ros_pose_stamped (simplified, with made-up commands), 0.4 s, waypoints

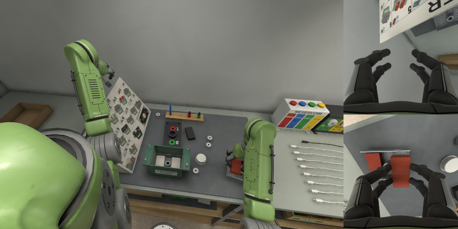R 508 -90 890, 0 -1 -100, -13 99 -1, 36, tips 18 -26 146, 18 26 146, -18 26 146, -18 -26 146. L 498 615 1135, 46 45 -77, -88 36 -31, 46, tips 18 31 147, 18 -31 147, -18 -31 147, -18 31 147. Base. Camera 105 38 1556, 60 31 -74, 46 -89 0
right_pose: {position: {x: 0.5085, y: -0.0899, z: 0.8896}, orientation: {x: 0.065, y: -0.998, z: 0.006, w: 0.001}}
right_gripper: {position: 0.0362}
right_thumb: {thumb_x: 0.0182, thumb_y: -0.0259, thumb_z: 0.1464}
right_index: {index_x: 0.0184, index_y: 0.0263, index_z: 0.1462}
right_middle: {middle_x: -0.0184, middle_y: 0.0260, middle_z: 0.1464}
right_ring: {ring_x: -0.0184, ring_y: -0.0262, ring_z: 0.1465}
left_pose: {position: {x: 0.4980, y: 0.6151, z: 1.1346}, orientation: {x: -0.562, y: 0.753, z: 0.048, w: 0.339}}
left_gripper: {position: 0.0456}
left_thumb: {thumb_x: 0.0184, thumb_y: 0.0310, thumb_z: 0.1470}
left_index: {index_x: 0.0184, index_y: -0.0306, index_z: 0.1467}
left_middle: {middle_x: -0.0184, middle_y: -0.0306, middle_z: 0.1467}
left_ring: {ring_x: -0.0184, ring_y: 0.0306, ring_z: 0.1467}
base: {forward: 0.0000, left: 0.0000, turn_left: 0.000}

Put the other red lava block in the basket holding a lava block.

right_pose: {position: {x: 0.5066, y: -0.0885, z: 0.8616}, orientation: {x: 0.072, y: -0.996, z: 0.050, w: -0.002}}
right_gripper: {position: 0.0212}
right_thumb: {thumb_x: 0.0182, thumb_y: -0.0089, thumb_z: 0.1408}
right_index: {index_x: 0.0184, index_y: 0.0022, index_z: 0.1374}
right_middle: {middle_x: -0.0184, middle_y: 0.0005, middle_z: 0.1371}
right_ring: {ring_x: -0.0184, ring_y: -0.0016, ring_z: 0.1377}
left_pose: {position: {x: 0.4973, y: 0.6151, z: 1.1350}, orientation: {x: -0.562, y: 0.753, z: 0.048, w: 0.339}}
left_gripper: {position: 0.0461}
left_thumb: {thumb_x: 0.0184, thumb_y: 0.0311, thumb_z: 0.1470}
left_index: {index_x: 0.0184, index_y: -0.0310, index_z: 0.1470}
left_middle: {middle_x: -0.0184, middle_y: -0.0311, middle_z: 0.1470}
left_ring: {ring_x: -0.0184, ring_y: 0.0310, ring_z: 0.1470}
base: {forward: 0.0000, left: 0.0002, turn_left: 0.000}
